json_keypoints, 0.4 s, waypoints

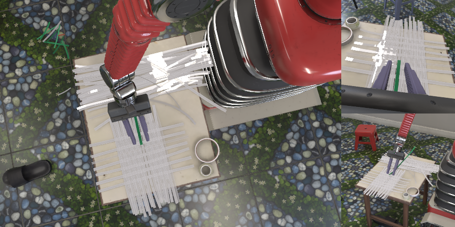R 580 225 35, -1 69 -73, 100 2 0, 36. Camera 487 271 978, -3 -11 -99, -97 23 0
{"arm": {"points": [581.9, 142.2, 122.5, 552.5, 224.1, 35.3, 608.5, 225.0, 35.2]}}

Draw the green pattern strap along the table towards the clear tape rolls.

{"arm": {"points": [581.4, 142.5, 115.0, 555.2, 224.0, 27.3, 605.3, 224.5, 27.1]}}
